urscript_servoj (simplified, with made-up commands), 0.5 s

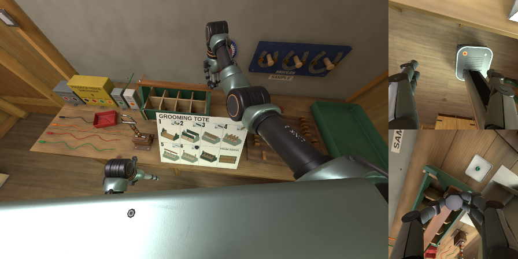R joints 65 -11 39 -5 -105 166, 678 -125 257, 0 -1 -100, -92 -39 1, 26, tips 0 -22 145, 12 22 147, -12 21 147. L joints -31 6 128 5 -96 94, 251 255 29, 0 0 -100, 0 -100 0, 126, tips 0 75 145, 12 -74 147, -12 -74 147. Torso joints 837. Base. Camera 119 -4 742, 50 -3 -87, -6 -100 0
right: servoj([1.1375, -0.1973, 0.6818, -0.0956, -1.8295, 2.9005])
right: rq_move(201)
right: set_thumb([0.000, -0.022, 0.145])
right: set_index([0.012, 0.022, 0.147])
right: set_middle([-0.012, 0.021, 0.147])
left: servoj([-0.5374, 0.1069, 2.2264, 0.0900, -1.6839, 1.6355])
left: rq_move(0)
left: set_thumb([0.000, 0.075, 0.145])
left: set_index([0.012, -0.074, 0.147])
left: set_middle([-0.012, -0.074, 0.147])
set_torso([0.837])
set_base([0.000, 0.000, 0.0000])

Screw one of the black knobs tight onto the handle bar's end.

right: servoj([1.1346, -0.1968, 0.6885, -0.0918, -1.8331, 2.4549])
right: rq_move(188)
right: set_thumb([0.000, -0.027, 0.145])
right: set_index([0.012, 0.026, 0.147])
right: set_middle([-0.012, 0.025, 0.147])
left: servoj([-0.5365, 0.1060, 2.2258, 0.0890, -1.6846, 1.6348])
set_base([0.000, 0.000, -0.0002])
